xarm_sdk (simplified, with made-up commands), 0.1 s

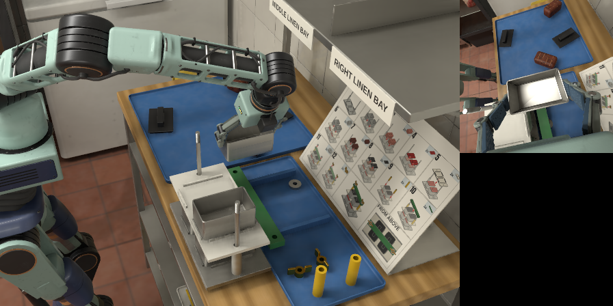R 520 -185 180, 0 50 -87, 100 0 0, 117. Base. Camera 102 -1122 970, 29 72 -64, 93 -37 0
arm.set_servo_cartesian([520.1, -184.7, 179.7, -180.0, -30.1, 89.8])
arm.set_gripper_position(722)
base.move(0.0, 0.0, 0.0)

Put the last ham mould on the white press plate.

arm.set_servo_cartesian([490.3, -236.5, 179.8, -179.9, -30.0, 89.7])
arm.set_gripper_position(675)
base.move(-0.1, 0.0, 0.0)
